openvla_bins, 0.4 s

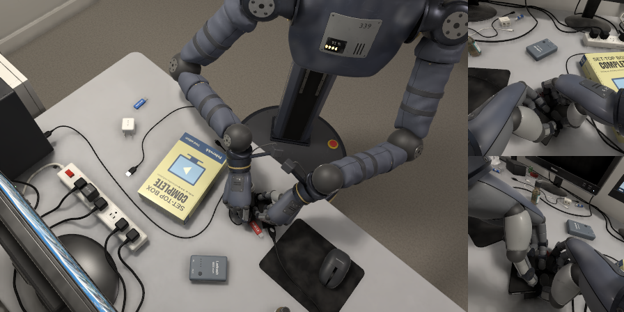R 46 152 1096, 23 58 78, -23 81 -53, 8, tips 18 30 106, 18 63 108, 6 44 74, -10 40 66, -21 39 59. L 68 131 1078, -51 -5 86, 42 -88 20, 10, tips 15 -29 125, 16 -64 125, 6 -43 74, -10 -40 66, -22 -39 59. Base. Camera 1028, 7 -47 -88

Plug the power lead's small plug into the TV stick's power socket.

128 128 129 129 128 128 6 127 132 128 128 125 129 128 128 128 128 128 128 129 128 129 128 128 128 128 128 128 28 128 128 128 127 128 129 128 128 128 128 128 128 128 128 128 128 128 128
